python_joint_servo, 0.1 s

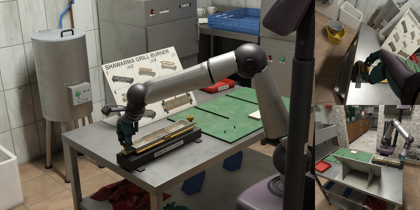R joints -53 24 -11 86 -31 54 73, 502 326 91, -2 1 -100, 97 -23 -2, 31, tips 15 24 125, 24 70 125, 7 69 125, -10 40 66, -21 39 60. Torso joints 478. Base. Camera -659 1035 751, 75 -55 -36, -60 -80 -5
arm.servo_j([-0.929, 0.413, -0.189, 1.494, -0.548, 0.946, 1.267])
arm.gripper.move(0.031)
arm.move_thumb(0.015, 0.024, 0.125)
arm.move_index(0.024, 0.070, 0.125)
arm.move_middle(0.007, 0.069, 0.125)
arm.move_ring(-0.010, 0.040, 0.066)
arm.move_little(-0.021, 0.039, 0.060)
torso.move(0.478)
base.move(0.000, 0.000, 0.000)

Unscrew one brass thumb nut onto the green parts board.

arm.servo_j([-1.023, 0.613, -0.298, 1.209, -0.476, 1.410, 1.739])
arm.gripper.move(0.028)
arm.move_thumb(0.015, 0.027, 0.125)
arm.move_index(0.024, 0.068, 0.125)
arm.move_middle(0.006, 0.068, 0.125)
